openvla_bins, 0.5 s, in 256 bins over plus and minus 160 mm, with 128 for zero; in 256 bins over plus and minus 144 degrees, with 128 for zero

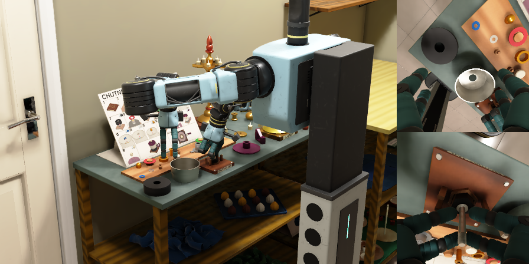R 36 90 2127, -22 87 44, -37 34 -86, 13, tips 19 -14 109, 19 15 109, -19 9 107, -19 -9 107. L -97 50 1965, 0 93 37, -7 -36 93, 101, tips 18 59 131, 19 -59 131, -19 -59 131, -19 59 131. Base. Camera 887, -1 -93 -36

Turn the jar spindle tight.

130 133 114 127 84 111 37 128 128 128 128 127 128 128 130 129 128 126 129 128 128 128 128 128 128 232 128 128 128 128 128 128 128 128 128 128 128 128 128 128 128
